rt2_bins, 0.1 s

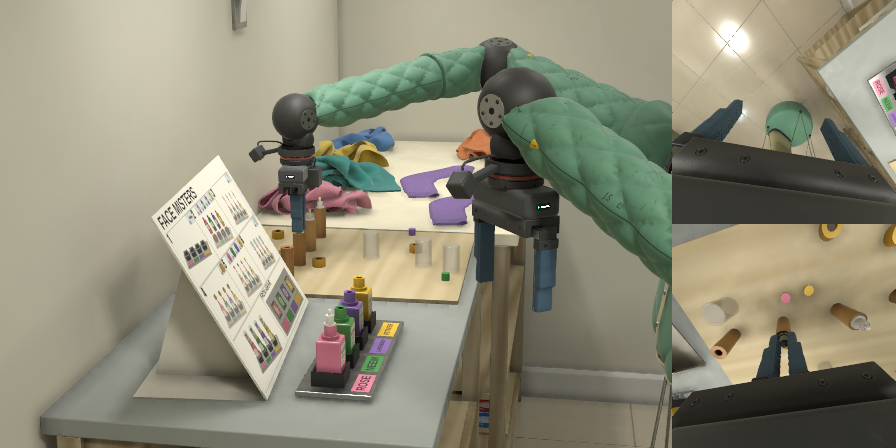R 817 -257 88, 0 -1 -100, -2 -100 1, 11. L 395 518 236, 0 0 -100, 57 -82 0, 110. Camera 371 1767 642, 18 -95 -26, -98 -18 -1

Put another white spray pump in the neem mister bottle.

0 128 128 128 128 128 128 254 128 128 128 128 128 128 0
